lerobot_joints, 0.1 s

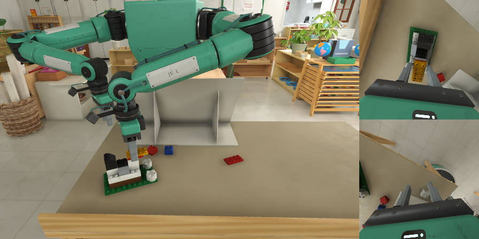R joints 78 42 -97 123 -103 81 120, 435 -139 837, -5 3 -100, -62 -78 1, 46. L joints 89 21 -107 87 90 -73 12, 615 61 839, 0 1 -100, -81 -58 0, 42. Torso joints 609. Base. Camera 1081 337 1211, -86 -23 -45, -25 97 -1
{"right_j1.pos": 78.1, "right_j2.pos": 42.4, "right_j3.pos": -97.3, "right_j4.pos": 123.0, "right_j5.pos": -103.0, "right_j6.pos": 80.7, "right_j7.pos": 120.5, "right_grip.pos": 42, "left_j1.pos": 89.3, "left_j2.pos": 21.0, "left_j3.pos": -106.9, "left_j4.pos": 87.3, "left_j5.pos": 90.0, "left_j6.pos": -73.1, "left_j7.pos": 11.9, "left_grip.pos": 38, "t1.pos": 609.5, "forward.pos": 0.0, "left.pos": 0.0, "turn_left.pos": 0.0}

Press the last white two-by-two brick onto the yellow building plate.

{"right_j1.pos": 75.7, "right_j2.pos": 42.5, "right_j3.pos": -96.6, "right_j4.pos": 124.4, "right_j5.pos": -103.5, "right_j6.pos": 79.5, "right_j7.pos": 129.6, "right_grip.pos": 42, "left_j1.pos": 90.3, "left_j2.pos": 21.8, "left_j3.pos": -106.2, "left_j4.pos": 88.6, "left_j5.pos": 90.5, "left_j6.pos": -74.0, "left_j7.pos": 12.2, "left_grip.pos": 38, "t1.pos": 610.0, "forward.pos": 0.0, "left.pos": 0.0, "turn_left.pos": 0.0}
